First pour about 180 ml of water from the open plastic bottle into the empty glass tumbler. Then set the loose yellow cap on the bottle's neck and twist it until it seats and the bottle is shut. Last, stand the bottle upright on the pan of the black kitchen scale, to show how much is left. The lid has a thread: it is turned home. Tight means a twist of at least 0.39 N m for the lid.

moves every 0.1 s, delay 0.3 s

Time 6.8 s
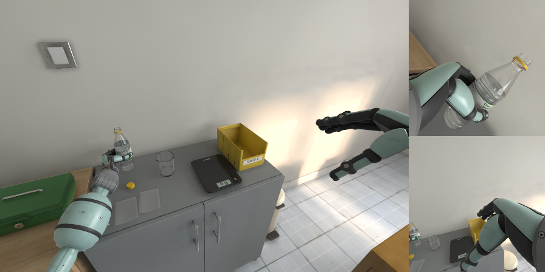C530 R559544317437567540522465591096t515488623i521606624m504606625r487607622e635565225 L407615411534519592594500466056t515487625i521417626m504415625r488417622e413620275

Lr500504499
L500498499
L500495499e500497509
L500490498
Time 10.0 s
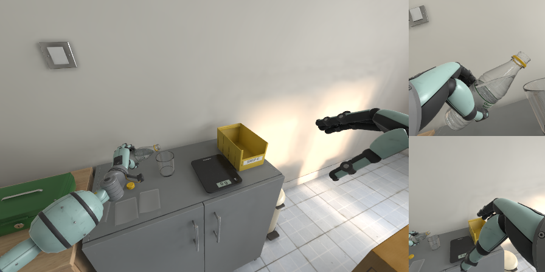C530 R559544317437567540522465591096t515488623i521606624m504606625r487607622e635565225 L424613400502562578532574440053t517487625i521419626m504418626r487420622e388602273

hold
hold
hold
L499498497
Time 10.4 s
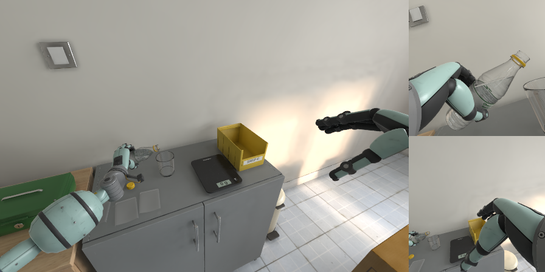C530 R559544317437567540522465591096t515488623i521606624m504606625r487607622e635565225 L424613401502562578532574440053t516487624i520419625m504418626r488420622e388602273

hold
hold
hold
L499500495499497506500
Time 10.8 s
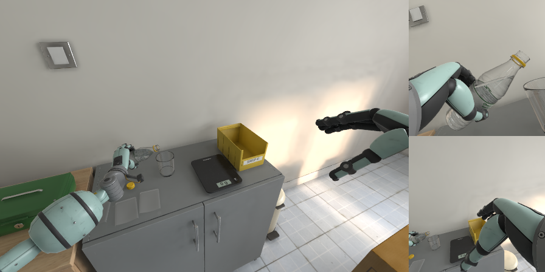C530 R559544317437567540522465591096t515488623i521606624m504606625r487607622e635565225 L424614400502562578532574440053t516487624i520419625m504418626r488420622e388602273

L498501492498495512500
L498496494499496514500t501475495i501514498m500509498r500503499e503497513
L498490496500499514500
L498489498500500510500
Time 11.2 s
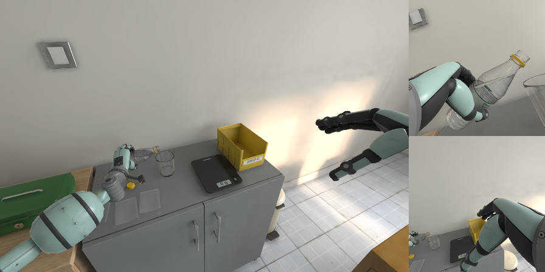C530 R559544317437567540522465591096t515488623i521606624m504606625r487607622e635565225 L423614399493563577528575440053t516487624i520419625m504418626r488420622e388602273

L499493498499500506500
L500495498500500504500
L500495498500500503500
L499495498500500503500
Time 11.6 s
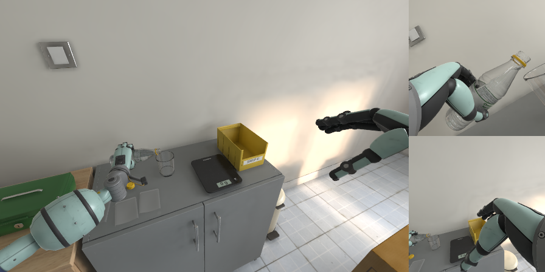C530 R559544317437567540522465591096t515488623i521606624m504606625r487607622e635565225 L422611399483562576516578440052t516487624i521420625m504419625r488421621e386599276

L499495497500500503500
L499497497500500502500
L499498498500500501500
L499497498
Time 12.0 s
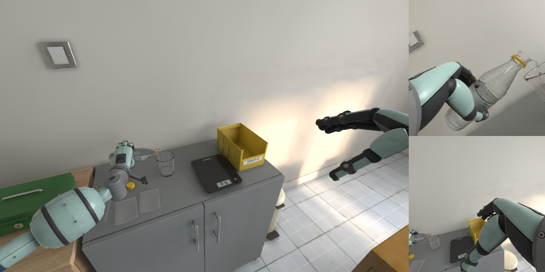C530 R559544317437567540522465591096t515488623i521606624m504606625r487607622e635565225 L422610399480561576513579440052t516487624i521420625m504419625r488421621e386598276

L499497498500500501500
hold
hold
L499497497
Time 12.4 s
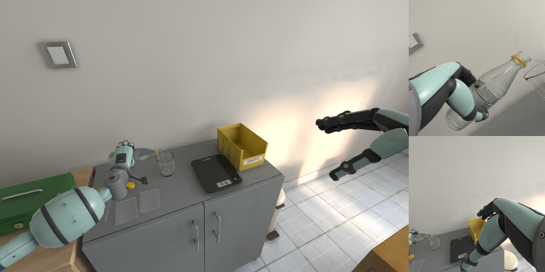C530 R559544317437567540522465591096t515488623i521606624m504606625r487607622e635565225 L422610399479561576511579440052t516487624i521420625m504419625r488421621e385598276

L500497497500500501500
hold
L499497498
L499497498501500501500
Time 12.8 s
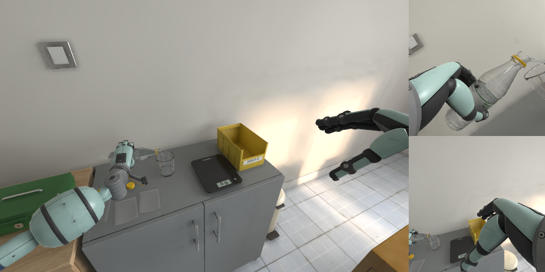C530 R559544317437567540522465591096t515488623i521606624m504606625r487607622e635565225 L422610399479561576511579440052t516487624i521420625m504419625r488421621e385597277

hold
L499498497500500501500
hold
L499498498
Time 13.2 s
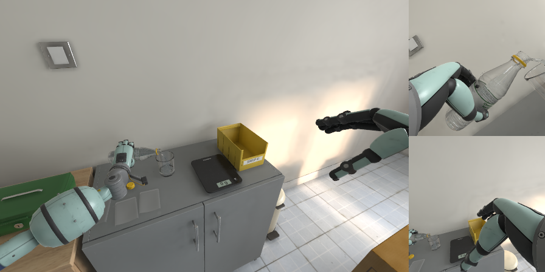C530 R559544317437567540522465591096t515488623i521606624m504606625r487607622e635565225 L422609399478560577510579440052t516487624i521420625m504419625r488421621e385598277

L499498498
L499498498500500501500
hold
L499497498
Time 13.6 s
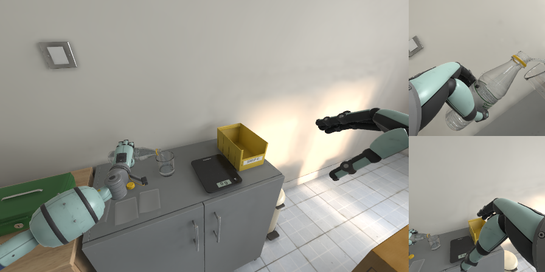C530 R559544317437567540522465591096t515488623i521606624m504606625r487607622e635565225 L422609399478561576509579440052t516487624i521420625m504419625r488421621e385597277

hold
L499497497500500501500
hold
hold
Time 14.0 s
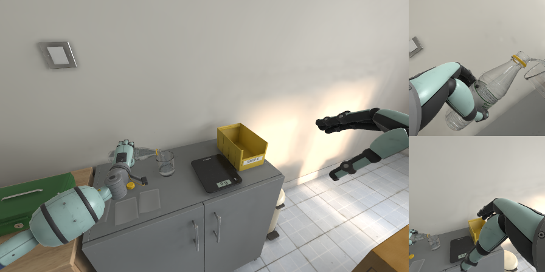C530 R559544317437567540522465591096t515488623i521606624m504606625r487607622e635565225 L422609399477560576509579440052t516487624i521420625m504419625r488421621e385597277

hold
hold
L500498498500500501500
L500497498500500502500
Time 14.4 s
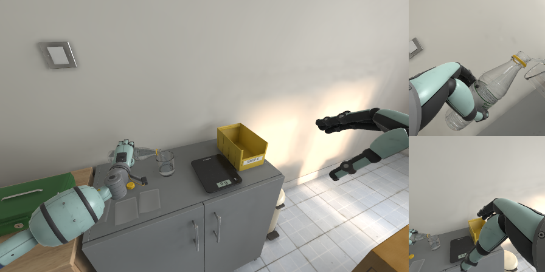C530 R559544317437567540522465591096t515488623i521606624m504606625r487607622e635565225 L422609399477560576508579440052t516487624i521420625m504419625r488421621e385597277

L499496498
L499496498500500502500
hold
L499497497500500502500
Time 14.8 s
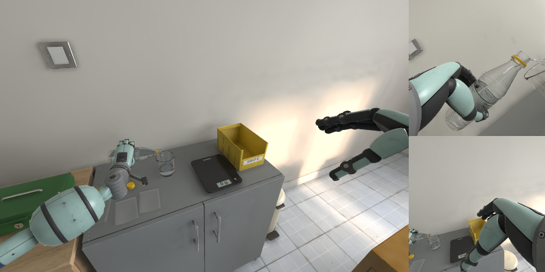C530 R559544317437567540522465591096t515488623i521606624m504606625r487607622e635565225 L422608399475560576506579439052t516487624i521420625m504419625r488421621e385596277

L500497497500500502500
L500497498500499502500
L499496498500499502500
L499497498500500502500
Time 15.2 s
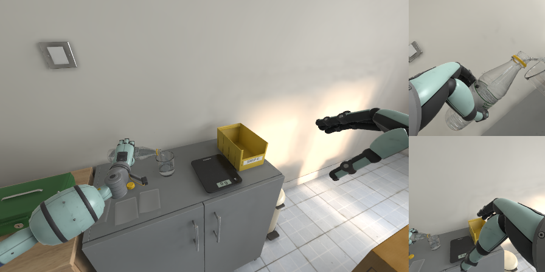C530 R559544317437567540522465591096t515488623i521606624m504606625r487607622e635565225 L423608399474559576504579439052t516487624i521420625m504419625r488421621e385596278

L499497498
hold
hold
hold
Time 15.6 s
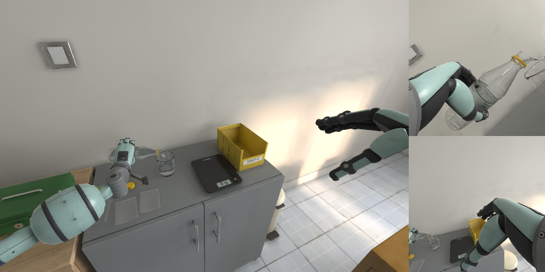C530 R559544317437567540522465591096t515488623i521606624m504606625r487607622e635565225 L423607399472559576502579439052t516487624i521420625m504419625r488421621e385596278

hold
hold
L499498498501500501500
L499497498
